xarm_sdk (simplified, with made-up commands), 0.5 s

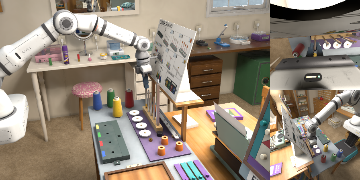R 772 34 166, 9 0 -100, -5 -100 0, 9. Camera 355 -1150 671, 26 88 -39, 95 -30 -3
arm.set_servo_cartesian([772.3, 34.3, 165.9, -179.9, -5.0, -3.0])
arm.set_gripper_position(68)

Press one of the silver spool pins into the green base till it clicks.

arm.set_servo_cartesian([714.8, 14.2, 198.9, -179.9, -5.0, -3.0])
arm.set_gripper_position(0)
